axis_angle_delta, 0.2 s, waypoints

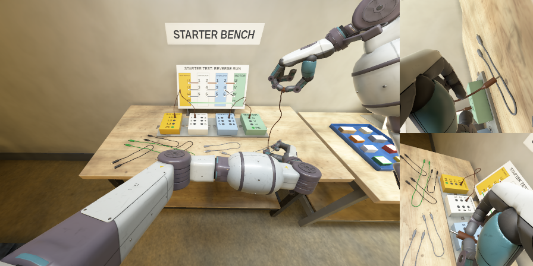R 651 -311 396, -5 4 -100, 59 81 0, 0, tips 24 45 132, 27 71 135, 9 55 79. L 637 -359 92, 79 45 -42, -51 86 -5, 11, tips 24 -36 133, 26 -81 135, 9 -54 93. Base. Head 0 43. Camera 181 0 622, 73 0 -68, 0 -100 0

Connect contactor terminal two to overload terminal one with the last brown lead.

right position: 0.0 0.8 0.8; rotation: -0.14 0.56 -0.81 0.5; gripper: 0.0; thumb: 0.1 0.7 -0.4; index: 0.1 -0.8 -0.4; middle: 0.0 0.0 0.0
left position: 0.0 0.0 0.0; gripper: 1.2; thumb: 0.0 0.1 0.0; index: 0.0 0.0 0.0; middle: 0.0 0.0 -0.1
base: 0.0 0.0 0.0
head: 0.1 0.0
